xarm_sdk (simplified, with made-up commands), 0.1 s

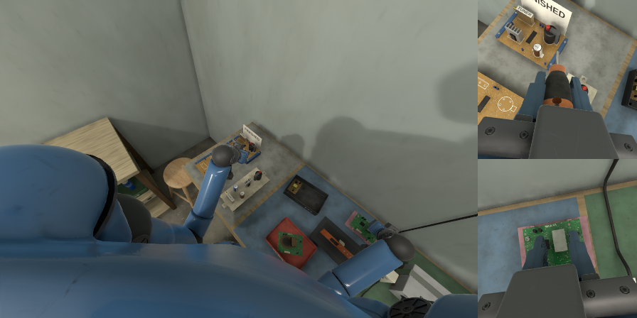R 416 -508 881, 52 -33 -79, -53 -85 1, 32. L 525 137 1027, 67 -12 -73, -17 -99 0, 33. Base. Camera 98 22 1622, 54 17 -83, 30 -95 0
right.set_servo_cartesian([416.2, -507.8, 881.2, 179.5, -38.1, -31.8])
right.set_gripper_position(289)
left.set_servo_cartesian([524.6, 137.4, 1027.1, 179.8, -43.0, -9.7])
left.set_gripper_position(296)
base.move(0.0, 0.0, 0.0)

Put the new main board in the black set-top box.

right.set_servo_cartesian([417.5, -509.0, 876.1, 179.6, -38.1, -31.9])
left.set_servo_cartesian([524.6, 137.4, 1027.3, 179.8, -43.1, -9.7])
left.set_gripper_position(208)
